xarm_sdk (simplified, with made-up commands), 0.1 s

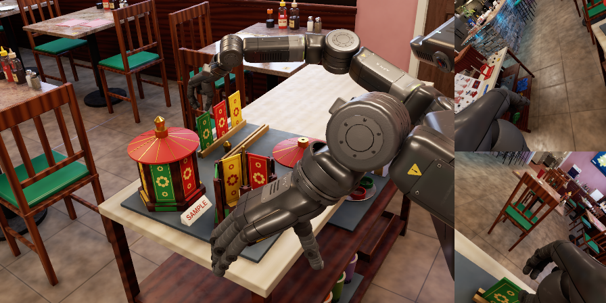R 708 -430 180, 7 -3 -100, 92 -38 8, 23, tips 15 28 124, 23 65 125, 6 66 125, -10 40 66, -22 39 60. L 411 379 345, 0 0 -100, -100 0 0, 96, tips 15 12 123, 21 -106 124, 4 -106 125, -13 -107 122, -28 -104 102. Base. Camera 360 788 748, 19 -84 -51, -98 -18 -8
right.set_servo_cartesian([707.5, -429.7, 179.6, 175.5, -0.1, 67.8])
right.set_gripper_position(202)
right.move_thumb(14.6, 27.7, 123.9)
right.move_index(23.2, 65.4, 125.1)
right.move_middle(6.1, 65.7, 124.9)
right.move_ring(-10.2, 39.9, 66.3)
right.move_little(-21.6, 38.8, 59.6)
left.set_servo_cartesian([410.8, 379.4, 344.5, -179.9, 0.0, -89.9])
left.set_gripper_position(850)
left.move_thumb(15.0, 12.0, 123.1)
left.move_index(21.1, -105.6, 124.2)
left.move_middle(4.0, -106.2, 125.3)
left.move_ring(-12.6, -106.9, 121.5)
left.move_little(-28.2, -104.4, 102.2)
base.move(0.0, 0.0, 0.0)

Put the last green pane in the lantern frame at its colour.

right.set_servo_cartesian([708.1, -430.3, 174.6, 175.5, 0.0, 66.2])
right.move_thumb(14.6, 27.3, 123.6)
right.move_index(23.2, 66.0, 125.2)
right.move_middle(6.1, 66.2, 125.0)
right.move_ring(-10.3, 40.1, 65.5)
right.move_little(-21.4, 38.8, 59.7)
left.set_servo_cartesian([410.4, 379.2, 344.7, -179.9, -0.1, -89.9])
base.move(-0.1, 0.0, 0.0)
